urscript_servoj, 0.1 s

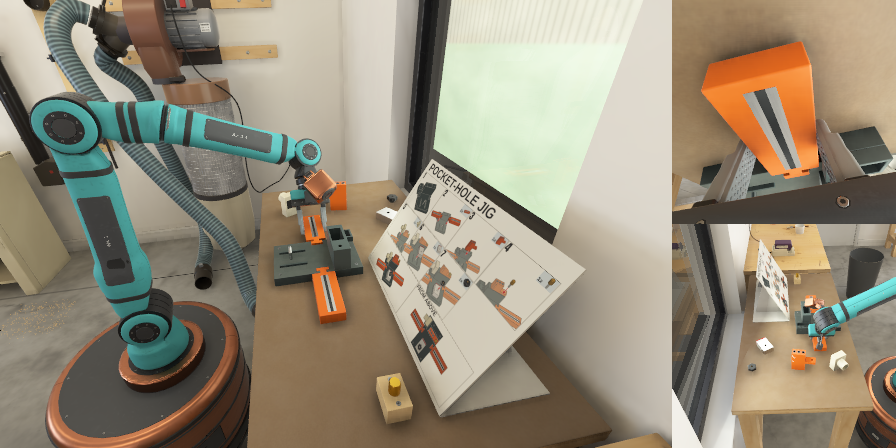R joints -22 -2 113 -30 77 111, 600 96 25, 9 -49 -86, 98 18 1, 55. Camera 684 -712 512, -2 86 -50, 100 0 -4
servoj([-0.3783, -0.0306, 1.9703, -0.5313, 1.3440, 1.9332])
rq_move(127)

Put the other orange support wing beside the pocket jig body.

servoj([-0.3789, -0.0277, 1.9782, -0.5312, 1.3360, 1.9415])
rq_move(149)
